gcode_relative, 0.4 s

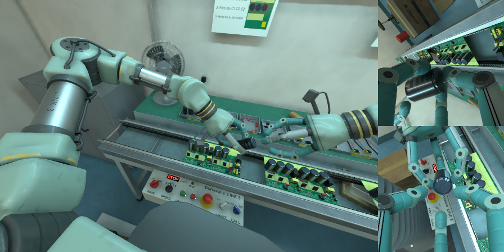R 440 -45 372, 0 75 -66, 68 -48 -55, 41, tips 0 -29 146, 25 14 147, -25 14 147. L 445 23 310, 0 -76 -65, 1 65 -76, 23, tips 0 10 145, 22 -12 145, -21 -11 145. Base. Head 22 42. Camera 105 75 671, 68 26 -68, 38 -93 3

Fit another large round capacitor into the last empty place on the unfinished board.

T1 G91 G1 X-0.5 Y-0.6 Z0.2 A0.0 B0.0 C0.0 S41.7
T2 G91 G1 X-0.3 Y-1.4 Z-0.1 A0.4 B0.1 C-0.1 S8.3
M100 (base) 3.5 -4.9 4.8
